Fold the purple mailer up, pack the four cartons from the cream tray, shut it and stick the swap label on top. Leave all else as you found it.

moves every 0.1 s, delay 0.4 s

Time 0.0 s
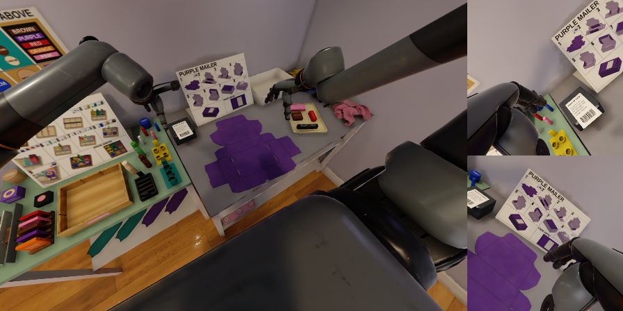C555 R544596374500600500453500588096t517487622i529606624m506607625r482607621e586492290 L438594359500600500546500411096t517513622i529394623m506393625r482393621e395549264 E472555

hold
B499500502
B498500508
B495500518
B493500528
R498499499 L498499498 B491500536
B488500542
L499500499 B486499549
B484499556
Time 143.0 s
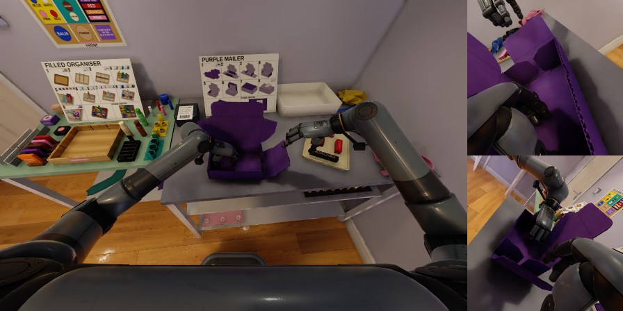C552 R565612350485598514403482519095t517489622i529603624m506597625r484588623e616589258 L494641348501600501403501475047t517485623i526422625m506421624r485421621e412601277 E500553

Lt499500500m500501500
Rt500504501i500498501m500499500r500500499
R508503499500502500500t500512502i499489502m500493500r501494500
R520504494500504500500t500512501i498483501m500488500r501488500
R521504493499503500500t500514500m500488500r501487500
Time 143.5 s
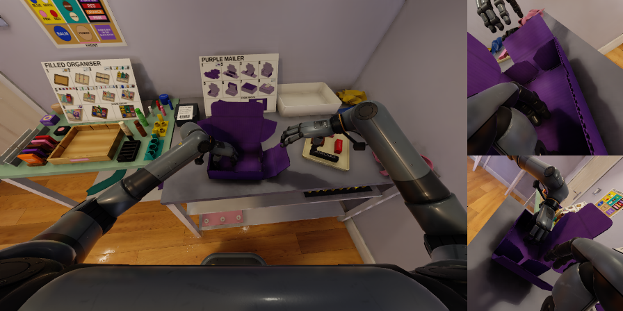C552 R565612350485598514404482519096t517487622i529606623m506607624r482607621e616589258 L494641348501600501403501474047t517485623i526421625m506421624r485421621e412601278 E500553

R511504497499502500500t500512500i499490499m500488500r501488500
R503503501t500513500i499490500m500488500r501488500
Rt500514500i499487500m500488500r501488500
R501502501t500513500i499487500m500488500r501488500
R502503501t500510500i499488500m500488500r501488500 Lt499499501
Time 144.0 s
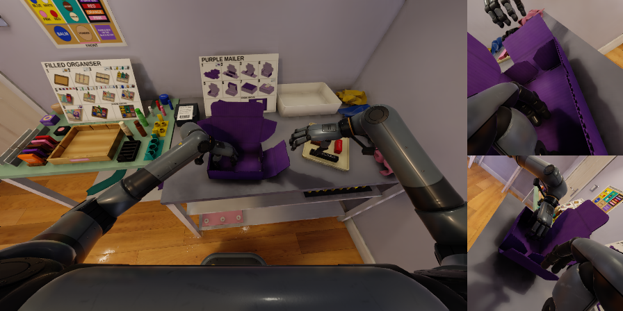C552 R572613347485598514405482524070t517504623i527588624m506593624r483592621e618588253 L494641349501600501403501475047t517486623i526422625m506422624r485421621e412601278 E500553

R498514501t500509500i500496500m500488500r501488500
R491530501500501500500t500503500i500496500m500493500r500495500
R483532501500500501500t500502500i500497500m500495500r500495500
R476522502501498502500t500498500i500500501m500499500
R471511504501497503500t501510498i500495499m500497499 Lm500499500
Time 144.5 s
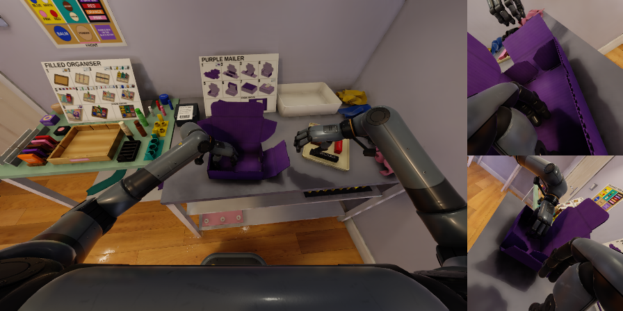C552 R572616347486598514405483524034t517522623i526571625m506574625r485573621e618589252 L494641349500600501403500475047t517485624i526421625m506422624r485421621e412601278 E500553

R468505504501496504500t500502500i500499500m500499500 Li500500501
R469499504502495505500t500509498i499493498m500497499 Lt499500500
R471493504502495507500t501518495i499489497m500494499
R472491504503496510500t500497501i500502501m500500501
R472493505504495512500m500503501
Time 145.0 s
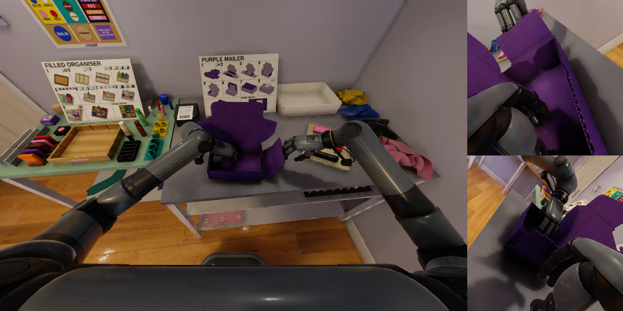C552 R559626347480597515405478520023t517528623i525567624m506568624r486568621e613595254 L494641349500600501403500475047t517485624i526421625m506421624r485421621e412600278 E500553

R472497506504495514500t499488503 Lt499499499
R471502507504495515500i500502500m500504501 Li500500499
R473508507506496508500
R477514507508499497500m500501500
R483515506509502489500i500505501m500499499
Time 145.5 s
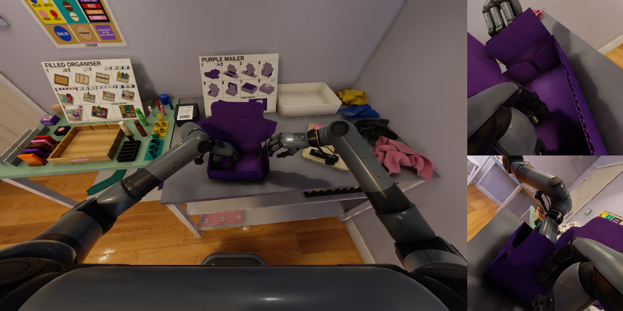C552 R543622349461590518409458509024t517527623i525568625m506567624r486568621e606601258 L494641349501600501403501475047t517485624i526422625m506421624r485421621e412601278 E500553

R490512505508503484500i501506501 Li500500501
R495509504507503482500i500504501m500499500 Lt499498501m500500501
R496508503508503482500i500502501
R497508503510503484500
R497508504512502486500 Lm500501500
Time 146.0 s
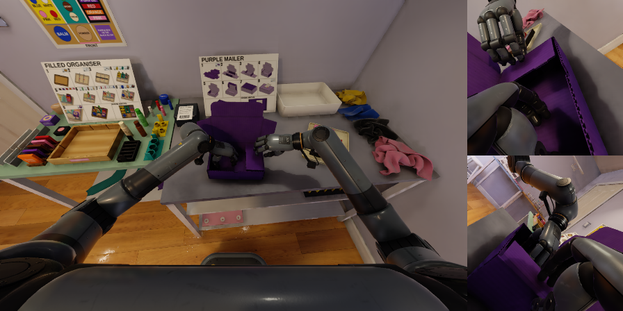C552 R532626352466589530407464502026t517526624i525568624m506569624r486568621e602604259 L494641349501600501403501475048t517485623i526421624m506421624r485421621e412601278 E500553

R499510504513502487500i500498500 Li500501500
R500511503514502488500i500497499
R500511503515501491500i500496499
R501512504515501495500i500496499
R502512504514501497500
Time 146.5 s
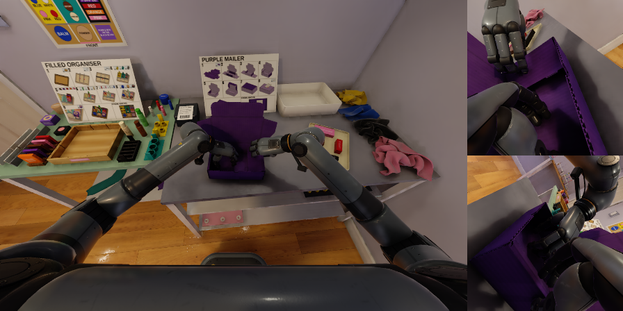C552 R531629354493587549400491502028t517525624i526572626m506568625r486568621e604603258 L494641349500600501403501475047t517485624i526421625m506421625r485421621e412601278 E500553

R502512503513501498500i500497500
R501510503509500499500 Lm500501500
R501506503504500500500i500497500
hold
Lt500499500
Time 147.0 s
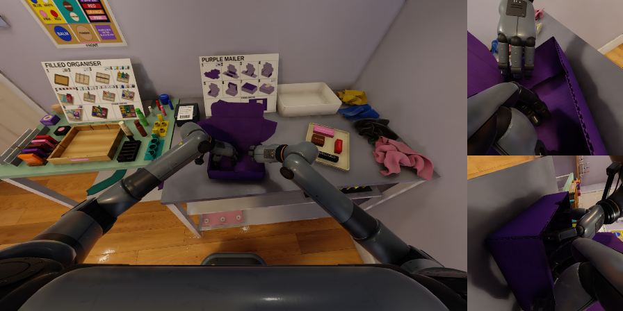C552 R531633355502571571400500503026t517526624i525569625m506568625r486568621e602606249 L494641349500600501403501475047t517485624i526421625m506421625r485421621e412601278 E500553

Li500502500
Rm500499500
R502503503t500505500i500499500m500495500r500495500 Lm500501500
R502504503501500499500
R502505504t500505500m500495500r500495500
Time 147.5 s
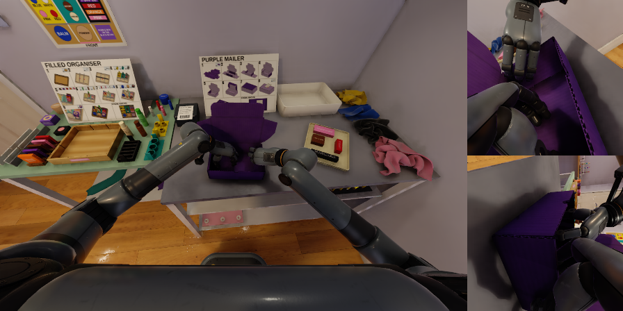C552 R531634355501568573400499503026t517526624i525568625m506568625r486568621e602607248 L494641349500600501403501475047t517485624i526421625m506421625r485421621e412601278 E500553

R501505504501500500500t500499500i500499500m500495500r500495500 Lm500501500
R502503504m500498500r500495500
R503501503t502516495i499490497m500496498r500497500
R505499503t504532488i499482494m500492496
R505497503t505539481i498476491m500488494 Lt500498500
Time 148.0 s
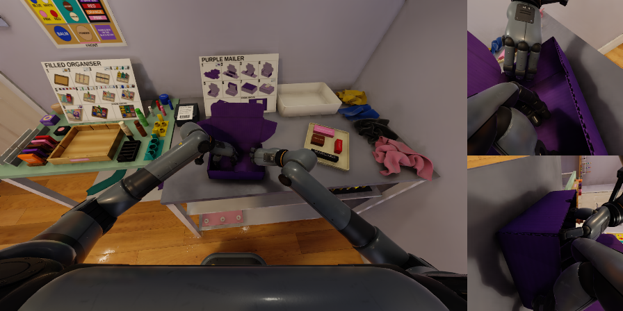C552 R532635356502567574400500502020t517529624i525568625m506562625r486562621e602607247 L494641349500600501403501475047t517485624i526422625m506422625r485421621e412601278 E500553

R505495502t505535482
R505494502t504534482i498475490m500485493r500499500
R504493502t504532483i498477491m500485494r501493497
Rt504529485i499483493r501490496
hold
